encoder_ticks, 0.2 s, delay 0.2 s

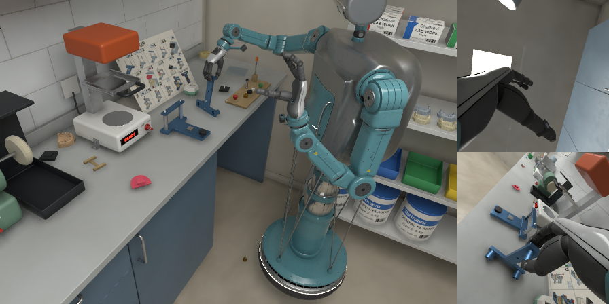R joints 27 63 -10 102 82 -70 -19, 478 -377 1063, 6 5 -100, 82 57 8, 25, tips 15 26 124, 24 66 126, 7 66 126. L joints 0 6 0 138 0 25 0, 384 217 1345, 85 -6 52, 53 9 -84, 96, tips 15 12 123, 21 -106 124, 4 -106 125. Torso joints 385. Base. Camera 635 1023 1703, -14 -79 -60, -99 13 6
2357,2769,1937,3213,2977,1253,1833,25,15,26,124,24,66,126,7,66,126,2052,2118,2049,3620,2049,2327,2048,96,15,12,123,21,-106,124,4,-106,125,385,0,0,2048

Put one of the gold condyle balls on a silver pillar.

2395,2777,1935,3216,2989,1221,1849,10,19,55,114,22,49,120,6,51,119,2051,2118,2049,3620,2049,2327,2048,96,15,12,123,21,-106,124,4,-106,125,385,0,0,2048
